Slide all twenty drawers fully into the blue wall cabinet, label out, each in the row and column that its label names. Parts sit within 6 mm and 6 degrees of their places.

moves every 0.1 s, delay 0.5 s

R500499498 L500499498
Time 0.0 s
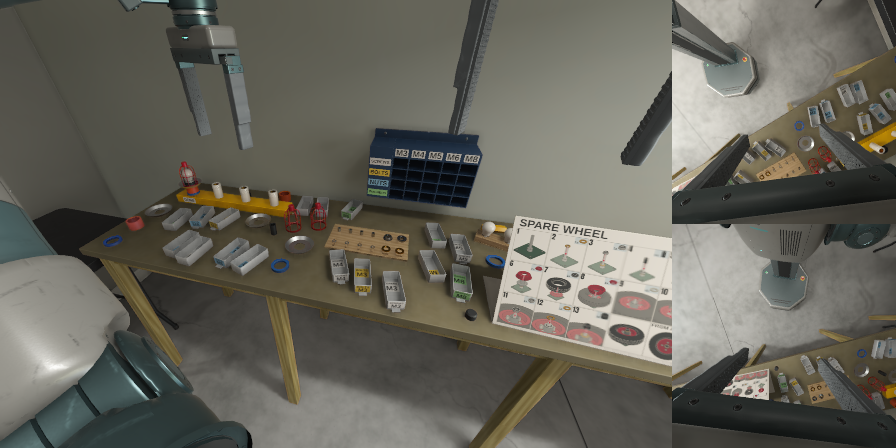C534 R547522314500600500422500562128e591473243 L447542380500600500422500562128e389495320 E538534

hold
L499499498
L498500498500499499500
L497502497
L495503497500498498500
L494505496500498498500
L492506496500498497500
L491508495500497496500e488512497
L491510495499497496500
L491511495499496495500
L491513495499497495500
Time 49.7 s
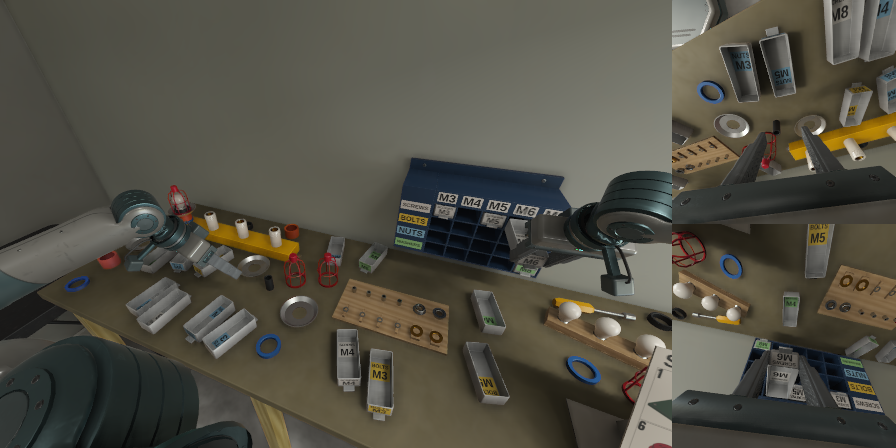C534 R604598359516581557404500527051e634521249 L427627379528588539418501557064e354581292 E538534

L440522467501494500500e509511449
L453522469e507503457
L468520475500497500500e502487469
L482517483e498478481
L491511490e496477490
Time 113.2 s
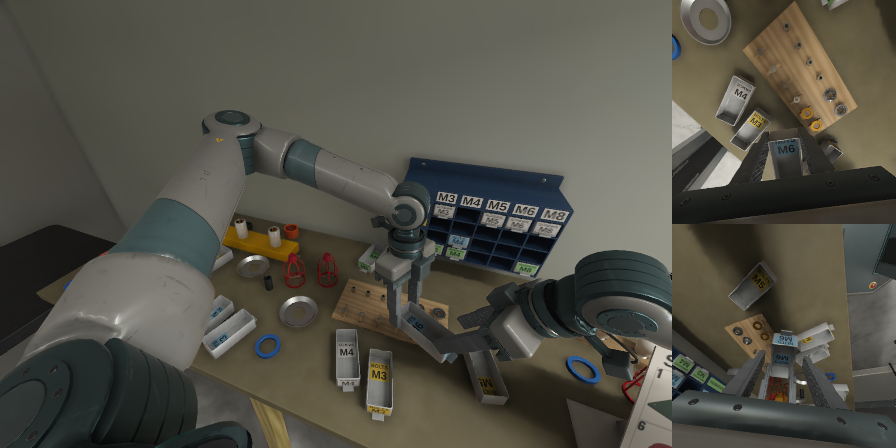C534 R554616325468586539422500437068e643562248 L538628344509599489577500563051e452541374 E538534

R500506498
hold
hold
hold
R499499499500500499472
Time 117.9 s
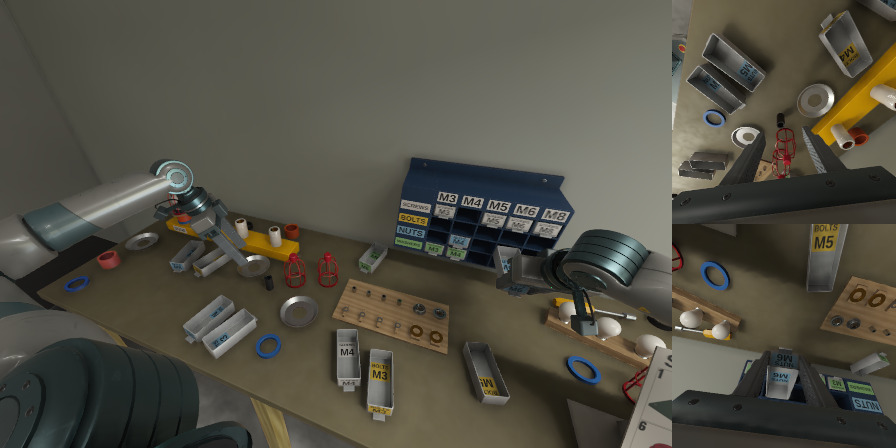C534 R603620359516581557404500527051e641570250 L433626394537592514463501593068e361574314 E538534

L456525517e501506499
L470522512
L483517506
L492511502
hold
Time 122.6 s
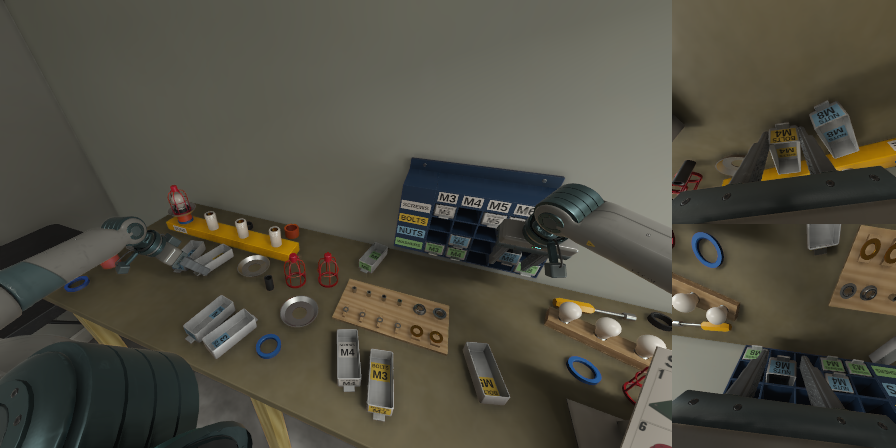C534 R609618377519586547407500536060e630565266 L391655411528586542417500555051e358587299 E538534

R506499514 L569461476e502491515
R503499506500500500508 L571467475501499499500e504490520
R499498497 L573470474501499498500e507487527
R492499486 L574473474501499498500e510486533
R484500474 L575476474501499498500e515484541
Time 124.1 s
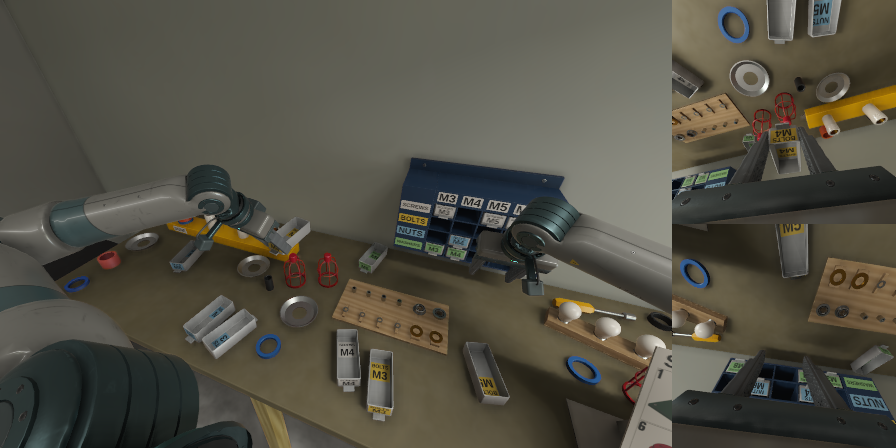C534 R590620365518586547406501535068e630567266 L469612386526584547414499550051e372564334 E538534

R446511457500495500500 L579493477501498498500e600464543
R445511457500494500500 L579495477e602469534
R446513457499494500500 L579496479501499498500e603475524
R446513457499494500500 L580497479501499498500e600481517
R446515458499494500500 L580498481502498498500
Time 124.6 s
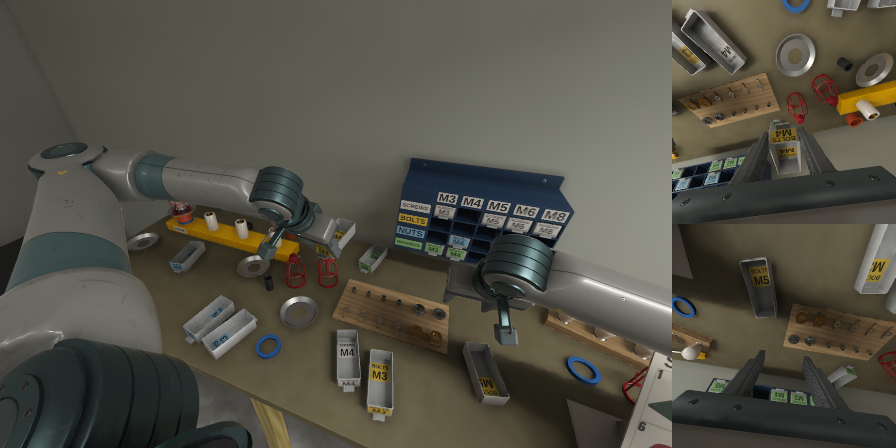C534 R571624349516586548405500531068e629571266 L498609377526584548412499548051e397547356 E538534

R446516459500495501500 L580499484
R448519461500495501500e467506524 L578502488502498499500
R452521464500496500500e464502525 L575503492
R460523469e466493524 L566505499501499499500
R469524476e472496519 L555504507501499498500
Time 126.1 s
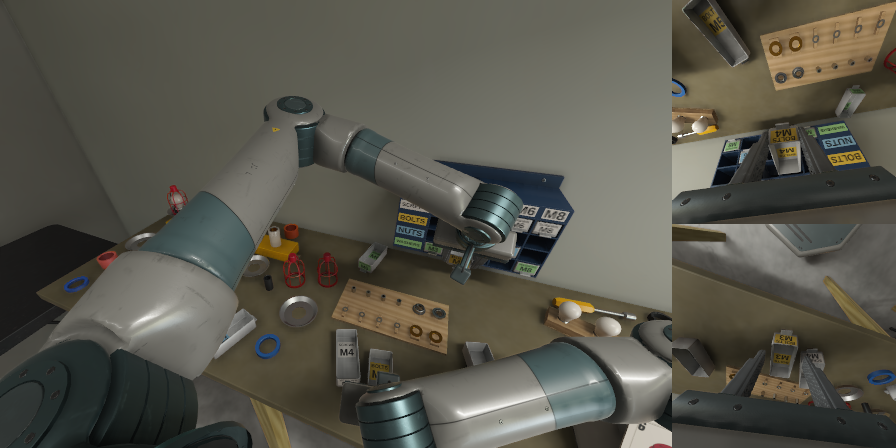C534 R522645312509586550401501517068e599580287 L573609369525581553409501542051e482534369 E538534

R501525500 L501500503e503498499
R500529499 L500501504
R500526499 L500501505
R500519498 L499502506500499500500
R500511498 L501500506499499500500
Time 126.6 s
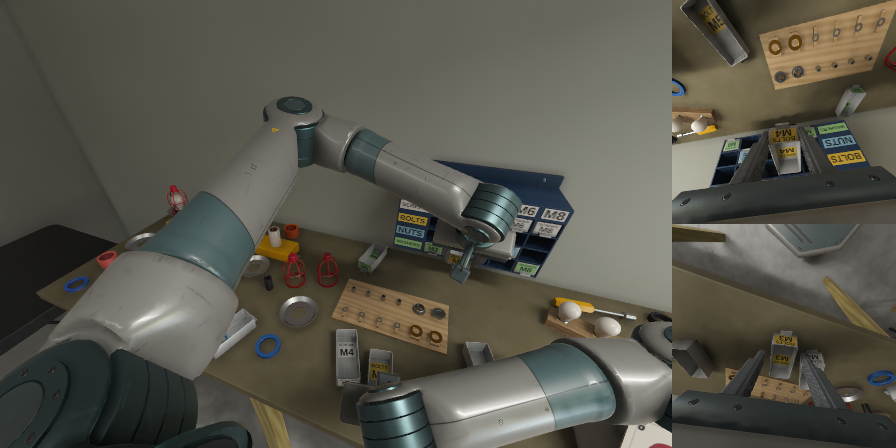C534 R522646312509587549401500517068e599580287 L573609370525581553409501542051e482535369 E538534

R500505499500499500472 L504498507498497501500
L509494510495495502500
L513491514493492503500
L517491523493493503500
L518492531495495502500
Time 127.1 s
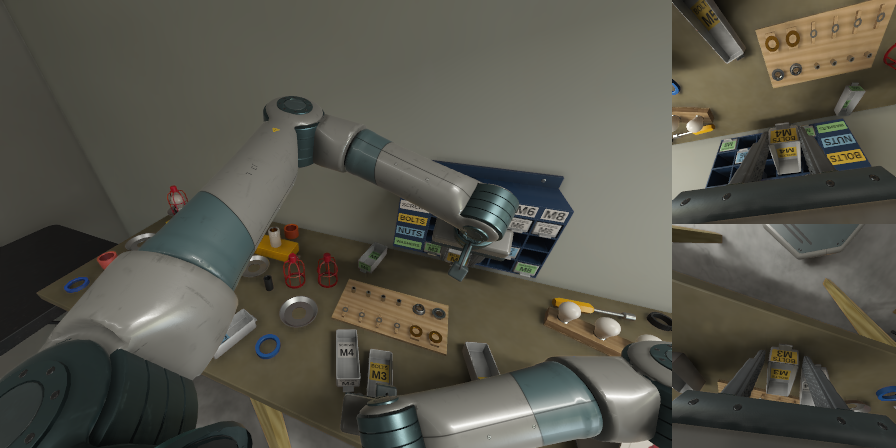C534 R522656313508587549401500517068e600587285 L573611373524581553409500542051e481534369 E538534

L518495537e512503497
L516496537
L512498529
L508498520
L504499510
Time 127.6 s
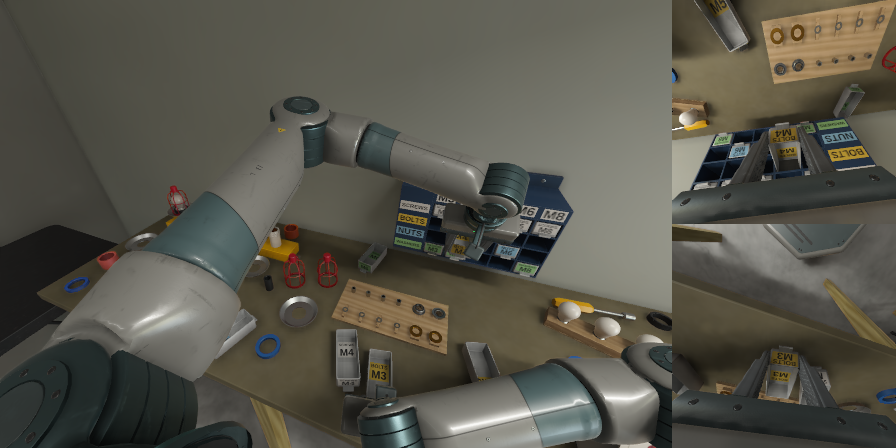C534 R522657313508587549401500516051e600587285 L577608379518586548406500535051e485534369 E538534

hold
hold
L500499499
hold
hold
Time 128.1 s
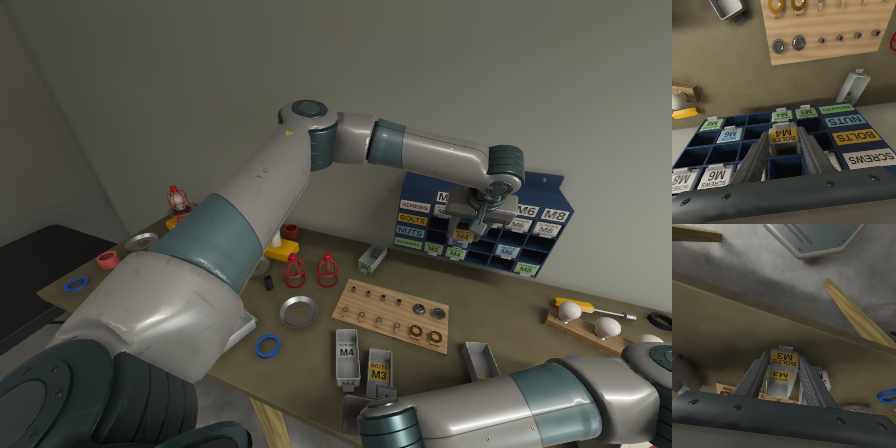C534 R522657313508587549401500516051e600587285 L583608392517587547406500534051e488536368 E538534

L500499498500500500510
L500499498500500500509
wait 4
L499498495
L496498488
L494498482
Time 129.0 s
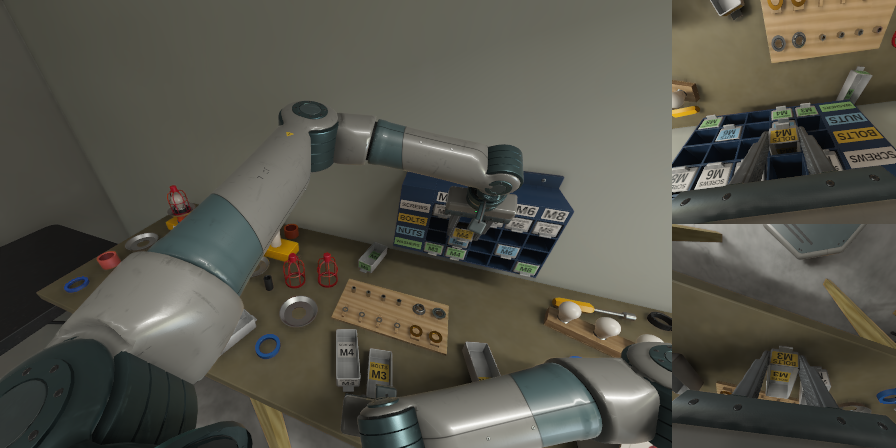C534 R522657313508587549401500516051e600587285 L583608393517586547406500534051e488536368 E538534

L494499478
L499499480
L507499483500501501500
L513499492
L515499503
L513499513
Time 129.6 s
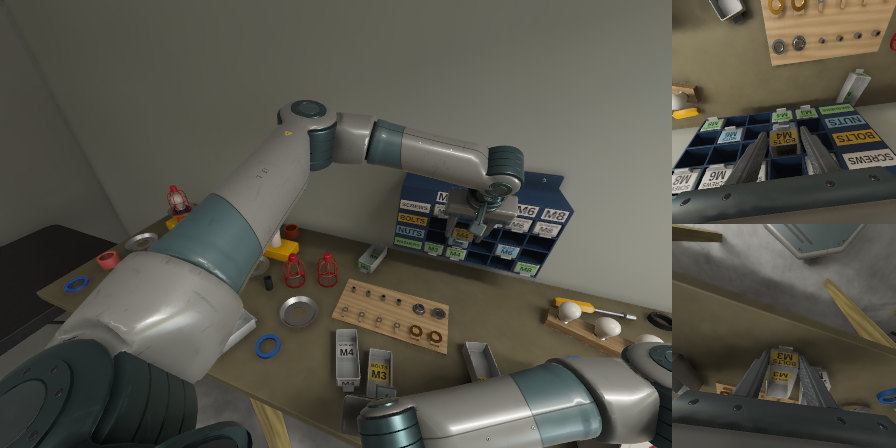C534 R522657313508587549401500516051e600587285 L582607390517586547406500534060e487535368 E538534

L510499519e508503498
L508499519
L506498515
L504498509
hold
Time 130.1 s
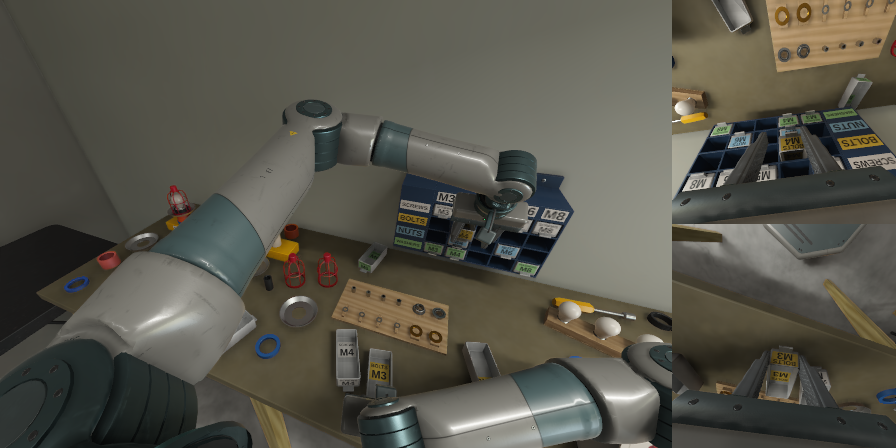C534 R522657313508587549401500516051e600587285 L585608386517587547406499535060e491536367 E538534

L501498501
hold
L501499501
hold
R500499499 L500499500501500500508
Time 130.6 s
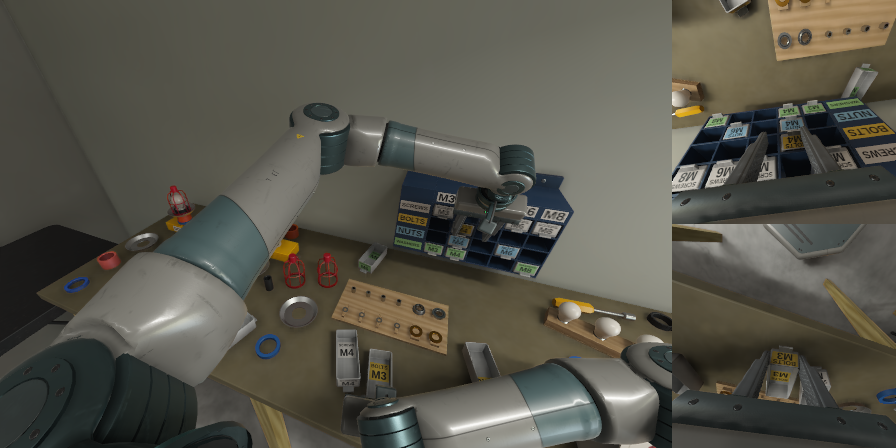C534 R522657313508587549401500516051e600587285 L588608393517587547406499535060e493537366 E538534

R501494499 L497499495
R501487500 L491499489
R504472504 L476500480
R507459509e512474500 L460500475e467495509
R514449519501501500500e519464497 L441502477e451495512
R521446528 L428504483e437497514
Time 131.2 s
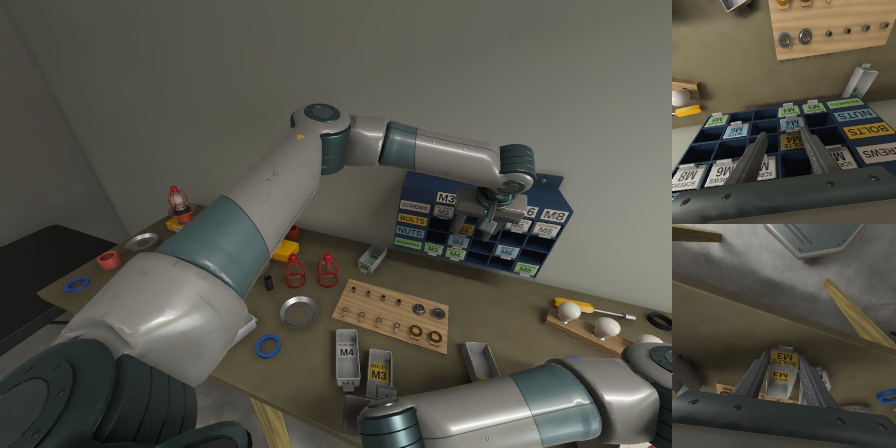C534 R522657313508587549401500516051e600587285 L588608393517587547406499535069e493537367 E538534

R528448538502502500500 L420505491e428501513
R532451544502502500500 L417506496e423503510
R535456548503503499500 L416507500e420507506
R536459550504504499500 L416507503e419508501
R537463552505504499500 L415507505499498501500
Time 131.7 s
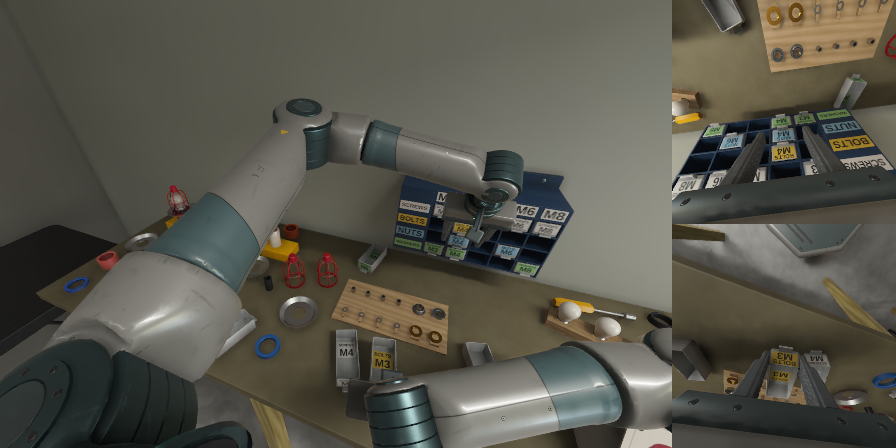C534 R524646315508587549401500516051e603579285 L577608386517586548406499535068e483535369 E538534

R538466554506505499500 L416507507
R538469555505505499500 L416507508500497501500
R538471556505505499500 L417507510500497500500e415520478
R536474555504504499500 L417507510500497500500e416521471
R534478553504503499500 L417507511500497500500
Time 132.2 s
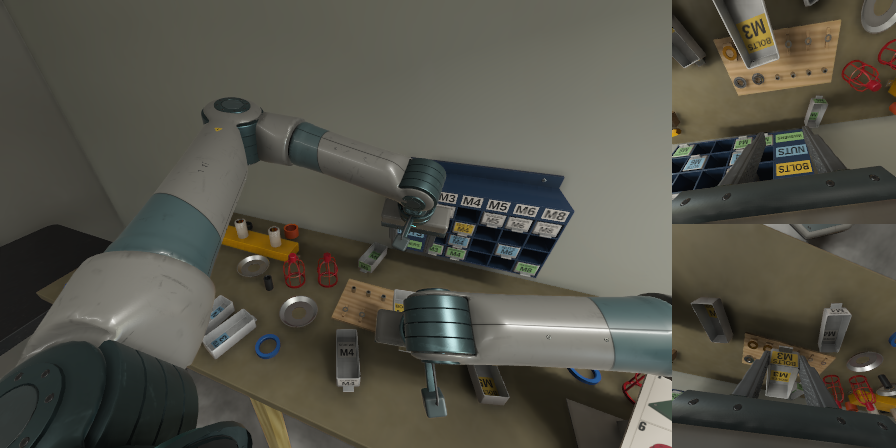C534 R539625336510586551402500520051e614561280 L540611385518586548406500535068e444537372 E538534

R529483546 L417507511500496501500
R523487539 L417508511500496501500
R516492528 L418508513500496501500
R509496518 L418508513500497501500
R505498509 L418509513500496501500
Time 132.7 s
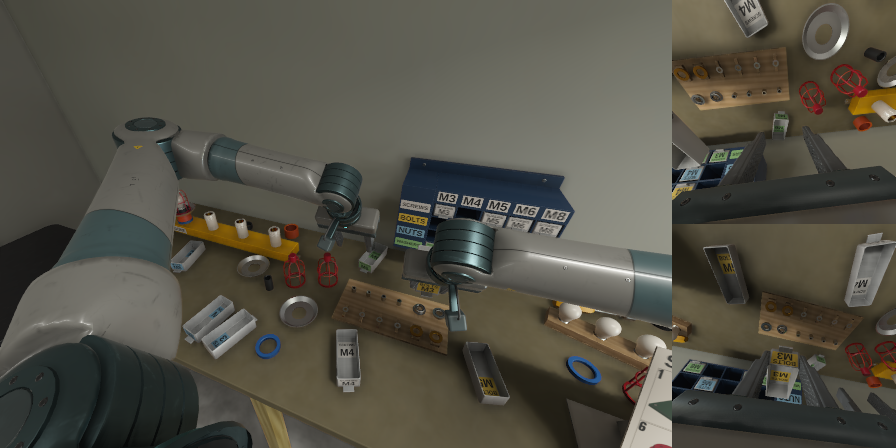C534 R553614357514583554403500526051e617555278 L509614389516586548405500532068e415543365 E538534

L418509513500496501500
L418509514500496501500e455532440
L418509515500496500500e462530441
L418510515500496500500e469529444
L418511515500496500500e475525448
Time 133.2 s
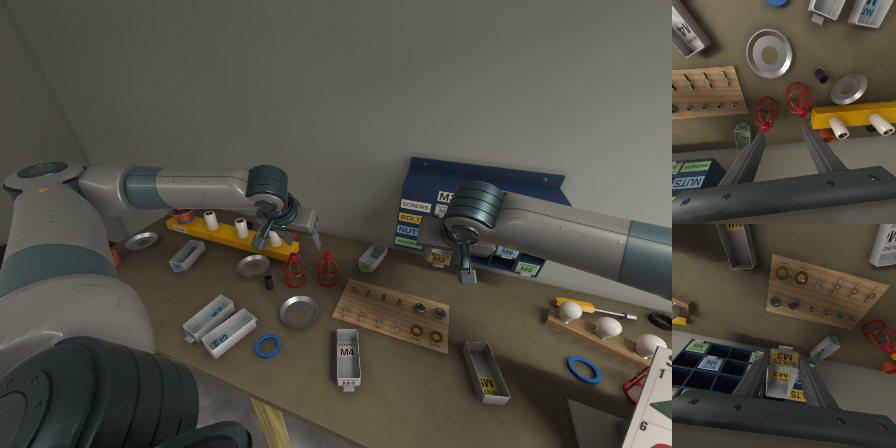C534 R562609373516581556404500527051e615553279 L475617394514587548404500528068e382557345 E538534

L419511515501496501500e481519455
L419512515501496501500e485515460
L419514515501496501500e488513465
L419514515e491511470
L420516515500497501500e494509478
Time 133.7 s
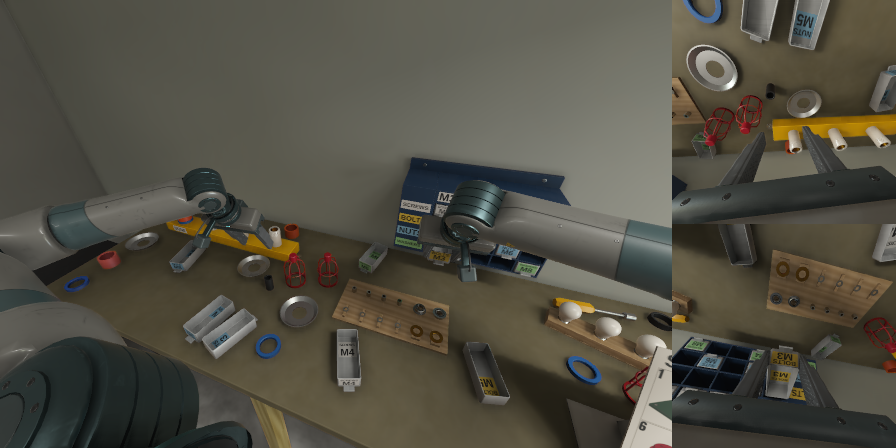C534 R563609374516581556404500527051e615553279 L441622401512587548403500523068e364571320 E538534

L421518515500497501500e496506484
L424522515e498506490
L430524514e500506495
L443526511
L458526508501499501500
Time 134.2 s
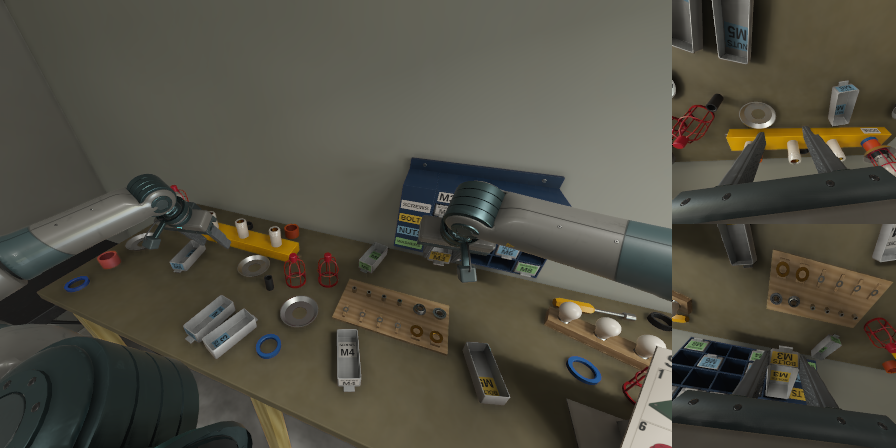C534 R563609374516581556404500527051e616553279 L407628408509587549402500518068e357578303 E538534

L475523505
L487518502
L495510500
hold
hold
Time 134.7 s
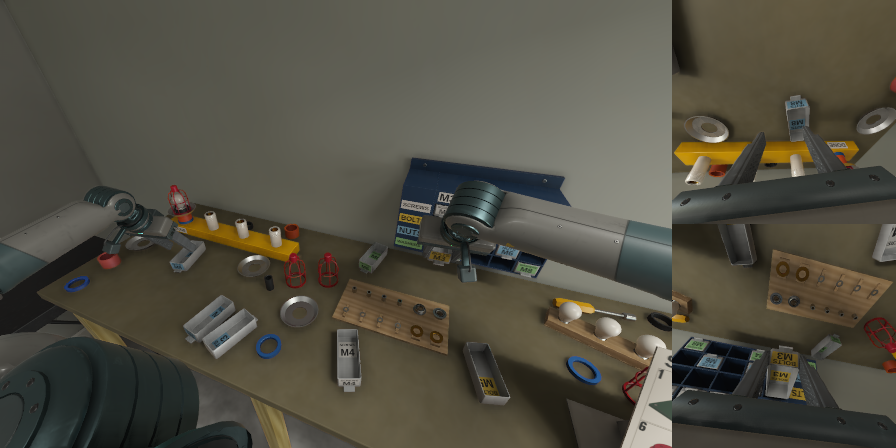C534 R563609374516581556404500527051e616553279 L377638414508587549401500516068e356581297 E538534

hold
hold
hold
hold
L501498498
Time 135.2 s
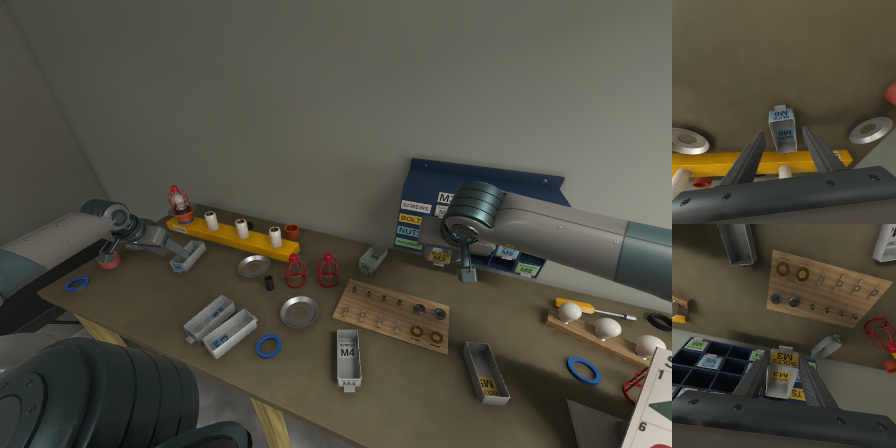C534 R563609374516581556404500527051e616553279 L370645416507587549401499515068e356582298 E538534

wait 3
R501499499 L501506499500500499500
R502499500 L501515499e502505504
R504500502500499499500 L501525499e503509504
R505501503 L500528500
R505501503 L500525499
R505501504 L500518499
R504500505499501501500 L500510498
R503498507498503501500 L500505498500500500472
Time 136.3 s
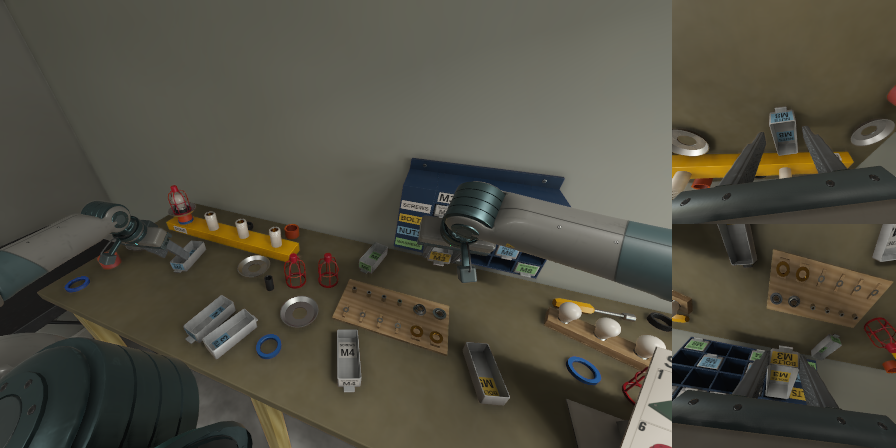C534 R563609375516581556404500527051e616553279 L370647416508587549401500515068e356582298 E538534

R501494512495505502500
R501491519492507503500
R504491528493507503500
R508493535495505502500
R512496538
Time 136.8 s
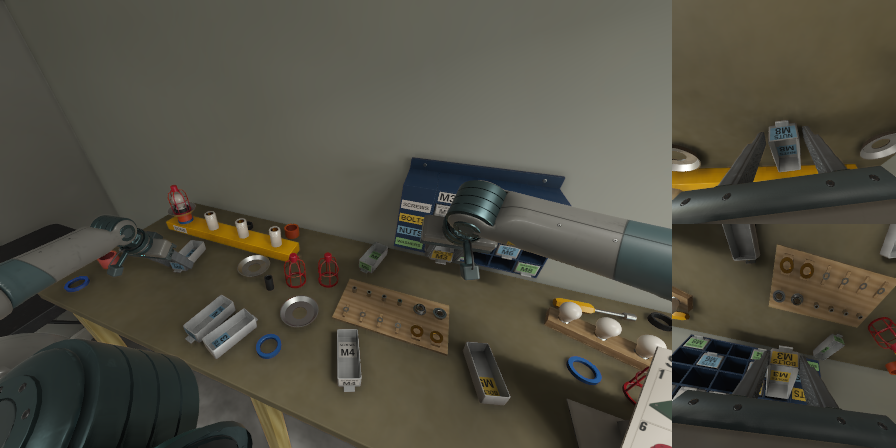C534 R565610377516581556404501527051e616554279 L370657416508587549401500515068e357585298 E538534

R514497537500501500500 L501499499
R512498529
R508498520
R505499510
hold
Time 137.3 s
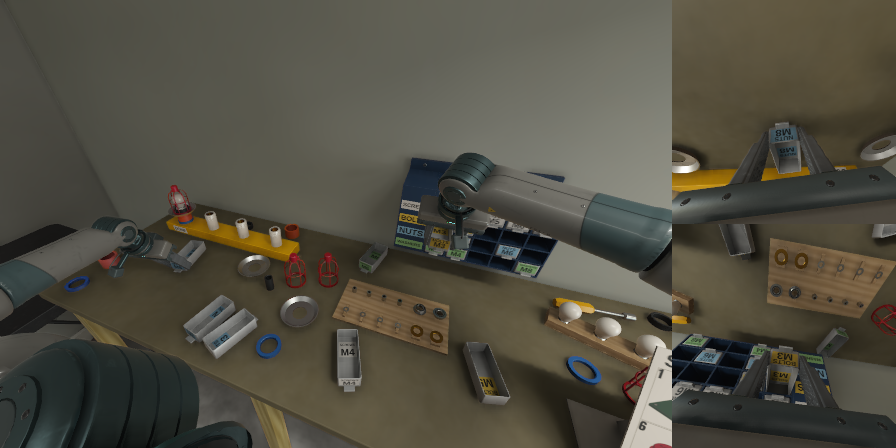C534 R566608386517587547406500534051e606551286 L370657416508587549401500515051e357585299 E538534

hold
hold
R500498499500500500510
R500498499500500500509
hold
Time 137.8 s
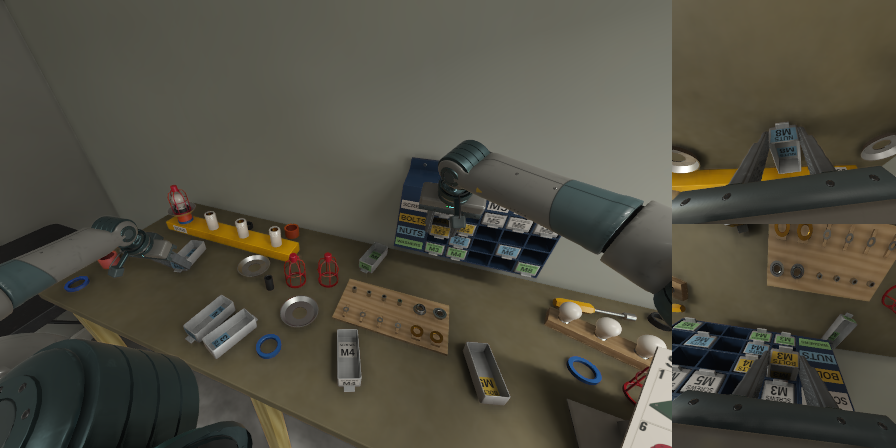C534 R571607398517587546406500535051e598552290 L371657416508587549401500515051e357585298 E538534

hold
R500499497
R497499491 L500494498
R495499484 L500488498
R493499478 L501475498500503500500
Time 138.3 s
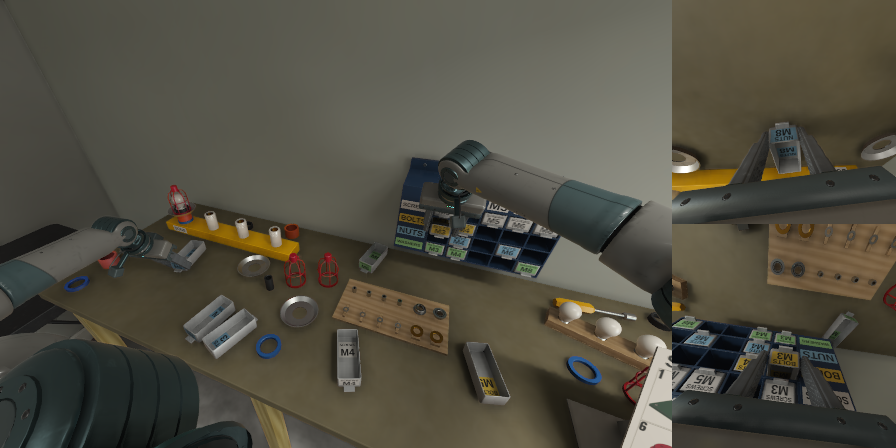C534 R571607398518587546406500535060e597552290 L371657416508587549401500515051e357585299 E538534

R495499477 L502464497500507500500e499495499
R503499480 L503453497501516500500e499494501
R510499487 L502448496501525500500e500493505
R514500498 L502449497501531500500e502492514
R514500509 L502453498500533500500
R512500518 L503460499500529500500
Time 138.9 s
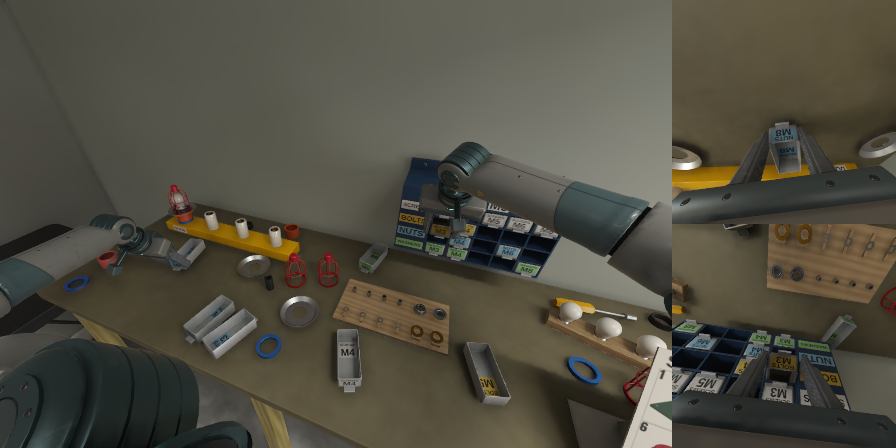C534 R569607394518587546406500535060e600551288 L371654415508587549401500516051e357584298 E538534

R510499521 L504467499500523500500
R508499518501501500500 L504475499500515500500
R505498512501501500508 L504482497500508500500
R502498500
R499497488501500500500e507503496
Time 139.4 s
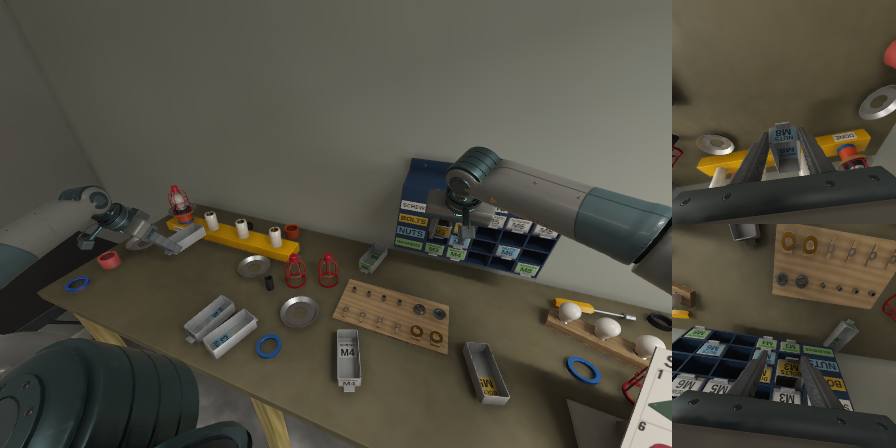C534 R573608391518587546406500535060e605552286 L371635415524587544412500547051e357581300 E538534

R500494473e522501487
R501491458
R508485445
R514480437 L500498498
R521477433499501500500
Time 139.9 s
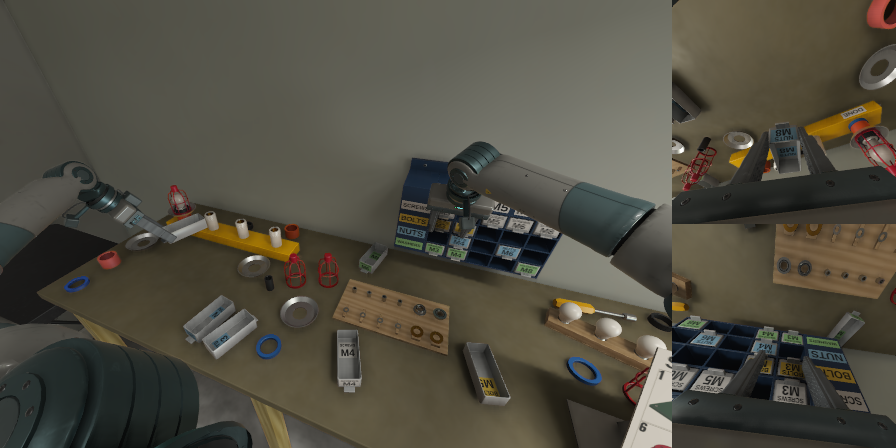C534 R575608398517587546407500535068e600552289 L373625415533587537425501566051e358578305 E538534

R525475433499503500500
R528475434499504500500
R530473435499505500500
R531473436499506500500
R533472436499507500500
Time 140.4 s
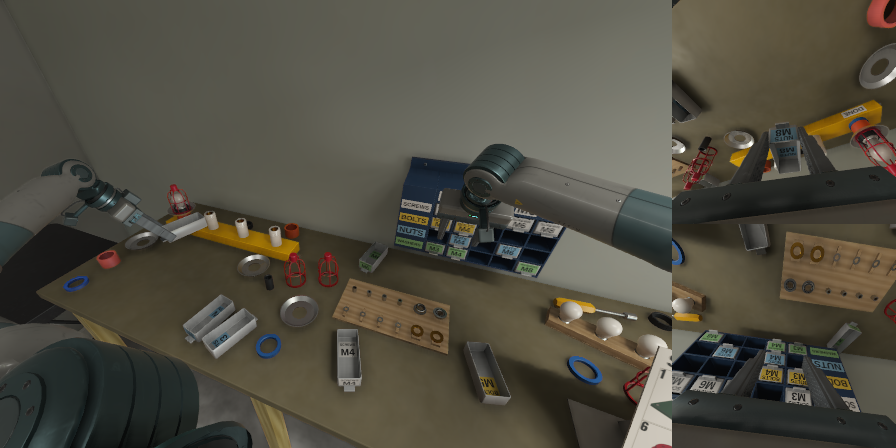C534 R577603382518586547407500536068e615549279 L373624415533587537425501566051e358577305 E538534

R534472436499507500500
R535471437499507500500
R535471438499507500500
R536471438499508500500
R536471439499508500500
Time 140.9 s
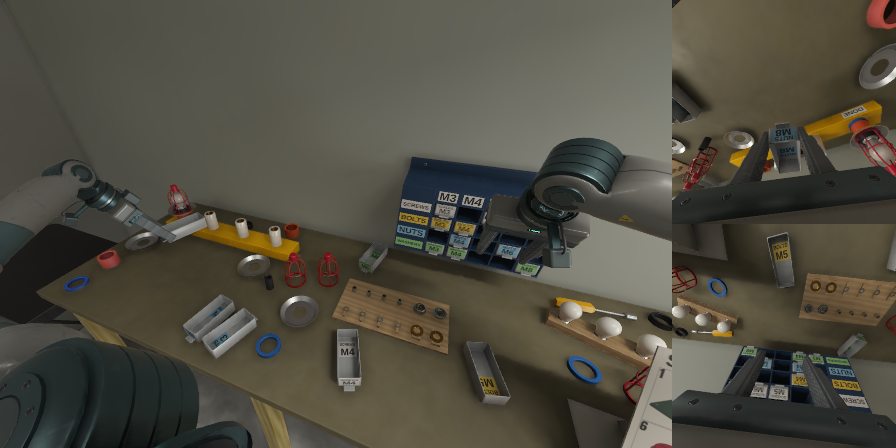C534 R588593355520586547408500540068e632542261 L373625415533587537425501566051e358577305 E538534

R537471439499508500500
R536471441499507500500
R534473444499506501500
R529477452
R524481461
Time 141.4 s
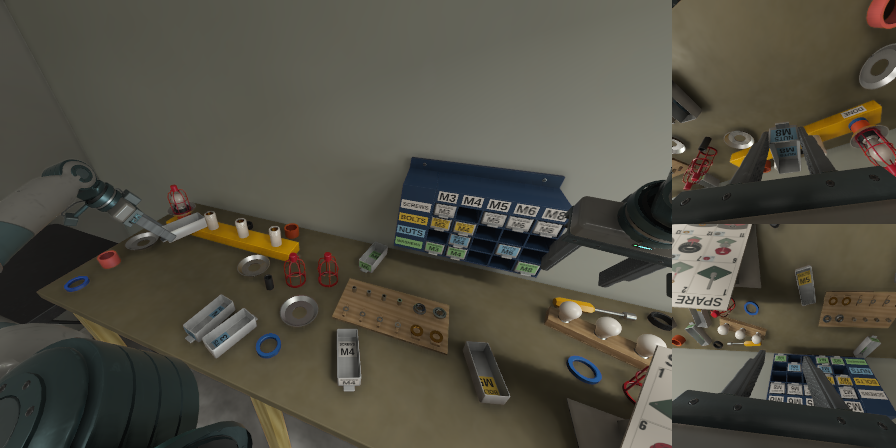C534 R602581330525586544413500549068e645536240 L372624415533587537425501566051e358577306 E538534

R517486472
R511491481
R506495489500501499500
hold
hold
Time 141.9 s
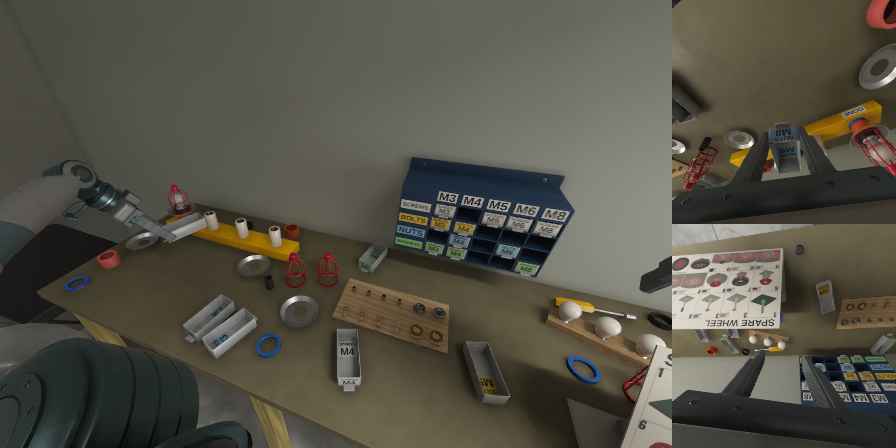C534 R617570306528586542418499557068e652532214 L372624415533587537425501566051e358577306 E538534

hold
B500499501
B500494507
B500484518
B501471532
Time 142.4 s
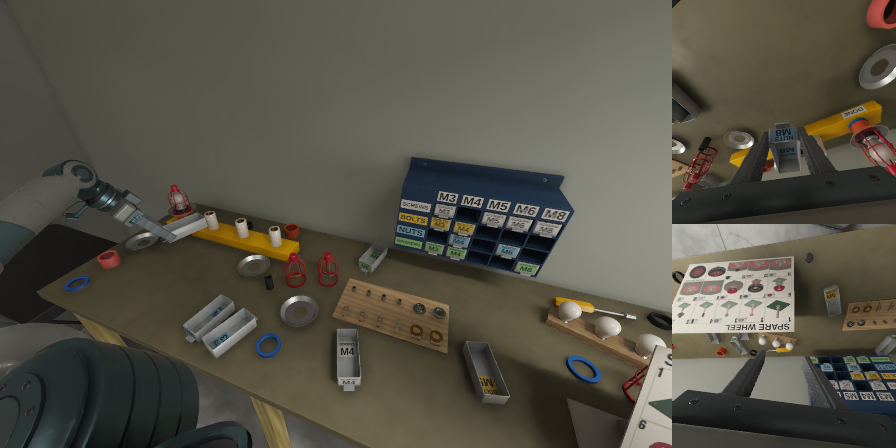C534 R621567300529586541418500558068e653532209 L372625415533587537425501566051e358577306 E538534

R503499496500500501500 B502460544
R504500495 L503495496501500500500 B503450555
B504442564
L500499499 B504436571
B505433575
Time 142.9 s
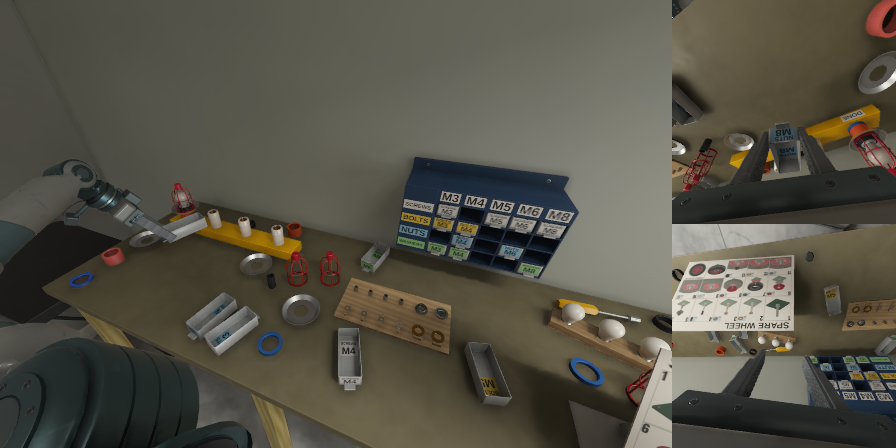C534 R621566300530586541418501558068e654532208 L373625415533587537425501566051e359577305 E538534

B505432577
B506433576
B505436573
B504441566
B503449558
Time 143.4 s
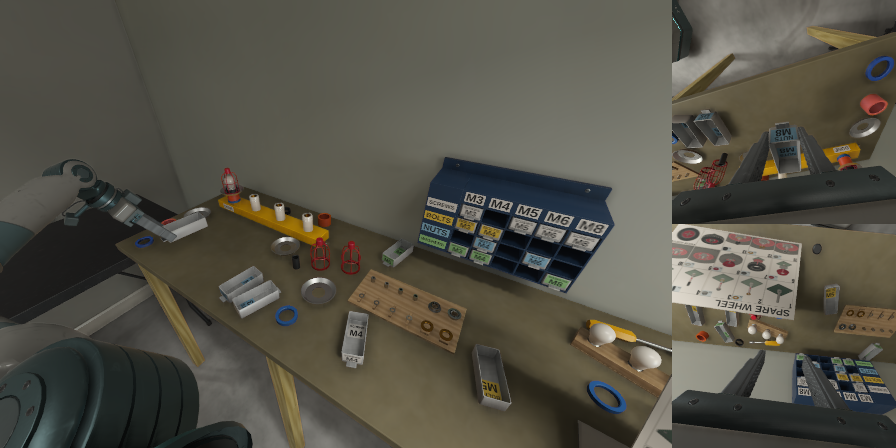C534 R622567300529587541418500558068e654532208 L373624415533587537425501566051e358577306 E538534

B503458547
B502469536
B501480522
hold
R497498500
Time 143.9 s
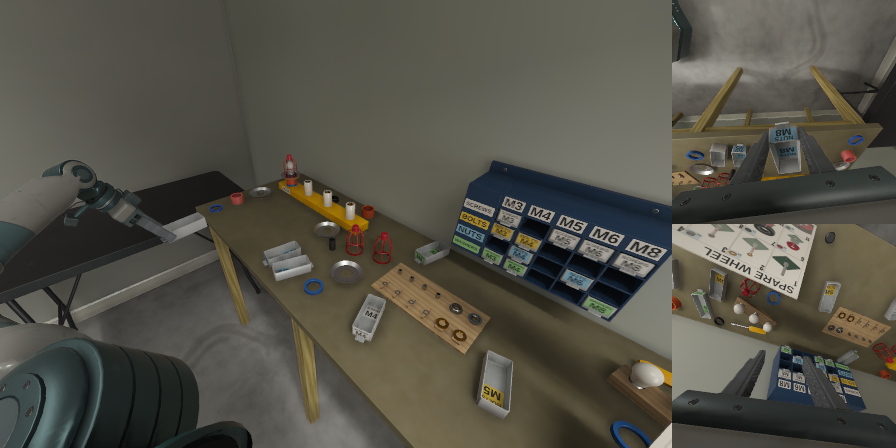C534 R621567300529587541418500558068e655532211 L372624416533586538425500566051e358577303 E538534

hold
hold
hold
hold
hold
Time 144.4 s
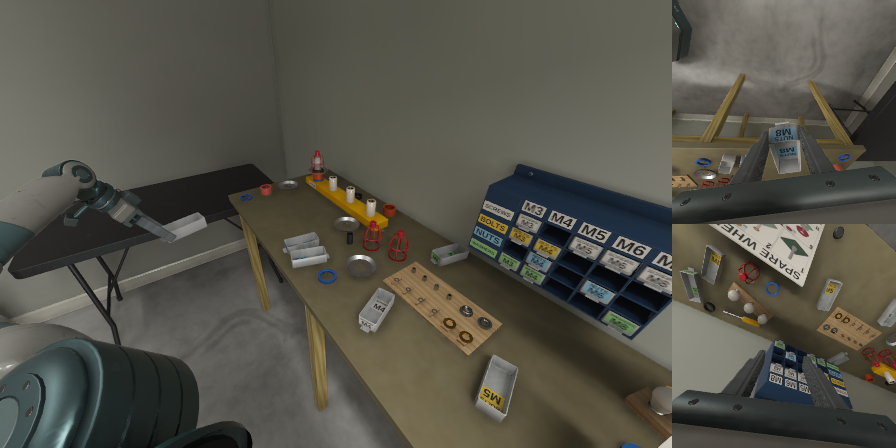C534 R621567300529587541418500558068e652532210 L372624416533586538425500566051e357577307 E538534

hold
hold
hold
hold
hold
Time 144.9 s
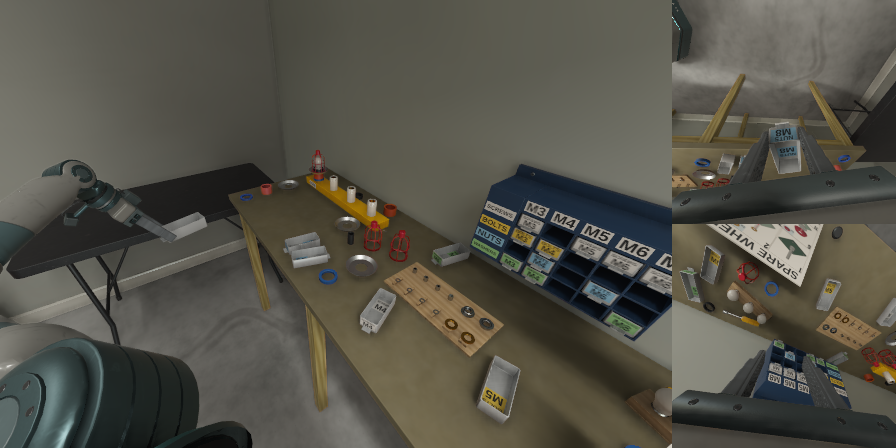C534 R621567300529587541418500558068e653532209 L373624415533587538425501566051e358577306 E538534

E497500
E479503
E449507
E414513
E387516
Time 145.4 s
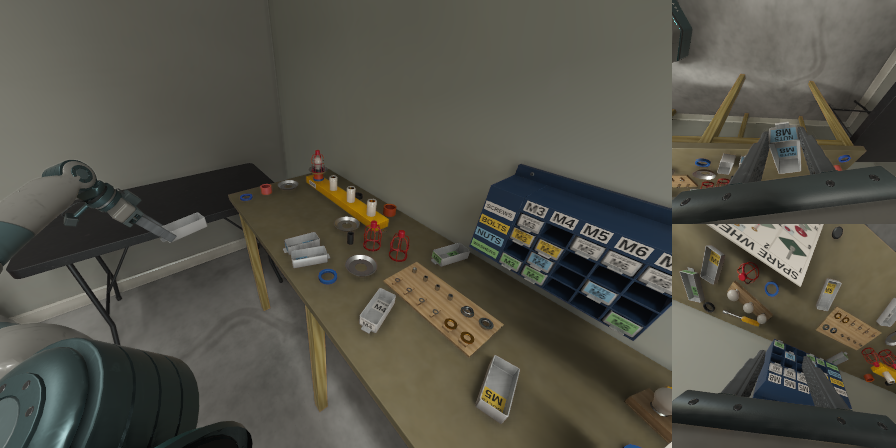C534 R621567300529587541418500558068e653532209 L372625415533587537425501566051e358577306 E538534

E375518
E382517
E406514
E442508
hold
